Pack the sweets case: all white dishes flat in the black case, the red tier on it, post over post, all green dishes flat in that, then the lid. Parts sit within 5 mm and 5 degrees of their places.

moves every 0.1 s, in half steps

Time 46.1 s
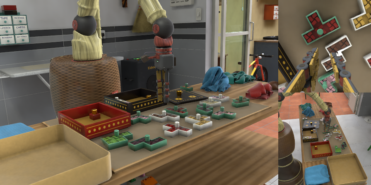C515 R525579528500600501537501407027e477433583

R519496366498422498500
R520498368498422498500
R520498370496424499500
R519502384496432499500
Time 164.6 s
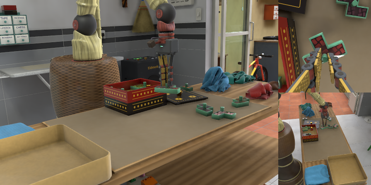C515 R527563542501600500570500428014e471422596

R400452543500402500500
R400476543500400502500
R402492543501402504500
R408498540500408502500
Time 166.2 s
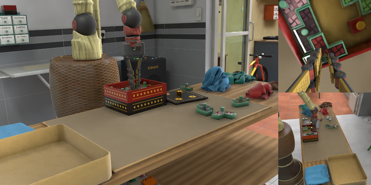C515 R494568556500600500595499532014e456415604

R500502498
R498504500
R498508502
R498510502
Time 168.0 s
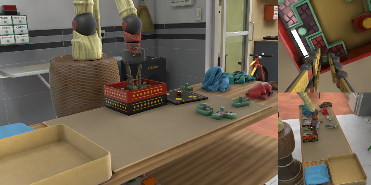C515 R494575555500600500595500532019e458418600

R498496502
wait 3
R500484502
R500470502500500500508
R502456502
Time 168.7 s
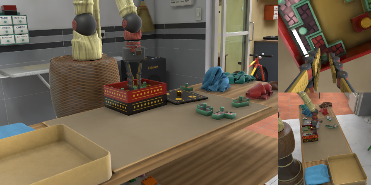C515 R494572555500600500595500532019e457417601

R507454503
R529464505
R554484508
R589496509
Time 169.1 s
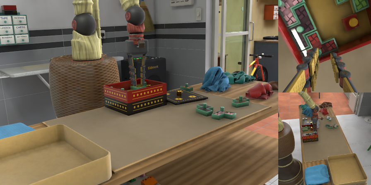C515 R500566556500600500595500532027e458415604

R616498510
R633496513
R638498516
R638496516
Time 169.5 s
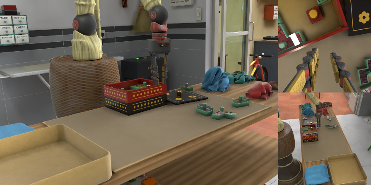C515 R526566558499600500595501532027e472420603

R639496514
R639496514
R639498514
R639498514499502496500
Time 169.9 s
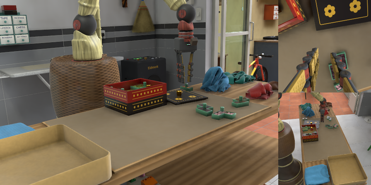C515 R554566561499600500595501532027e487429603

R641498514
R639502514
R639510512
R636530511
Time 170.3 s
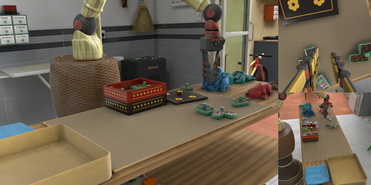C515 R584567564499600500595501531027e504442603

R632548511
R618558512
R603554509
R574536504
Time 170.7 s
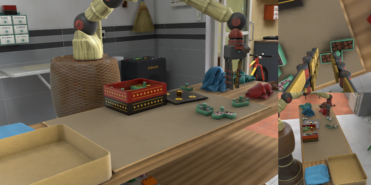C515 R609577566499600500595501531027e520466603

R545516504501502496500
R520500500
hold
hold
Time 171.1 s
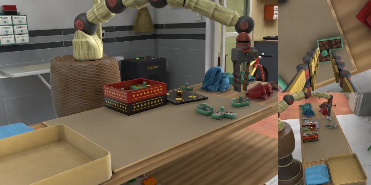C515 R616580567500600500595500530027e524473603

hold
hold
hold
R496496499
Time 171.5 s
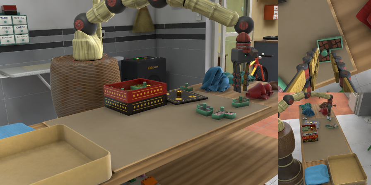C515 R616580566500600500595500530027e524473603

R493496497
hold
R496496499
hold
hold
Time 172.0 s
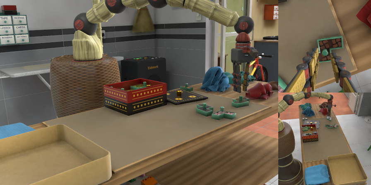C515 R616580566500600500595499530027e524473602

R498504500
R500514500
R500524500
R498528498
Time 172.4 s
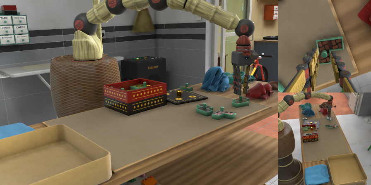C515 R617584566500600500595500530027e524476602

R498526498
R496522501
R496514501
R496504501
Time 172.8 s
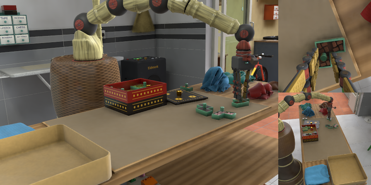C515 R617589566500600500595500530027e525480602

hold
hold
hold
R496496499500500500473
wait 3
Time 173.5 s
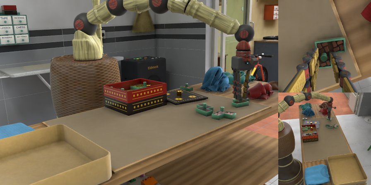C515 R617589566500600500595500530026e525480602

R496496501
hold
hold
hold
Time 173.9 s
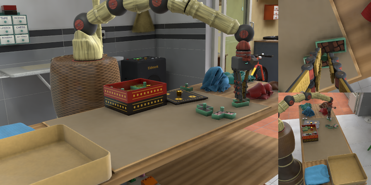C515 R617589566500600500595500530014e525480602

R496492501
R496482501
R498468500
R498452498
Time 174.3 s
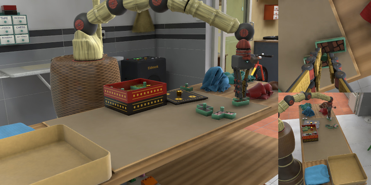C515 R617587566500600500595500530013e525478602

R496448499
R494452499
R496466501
R498482500
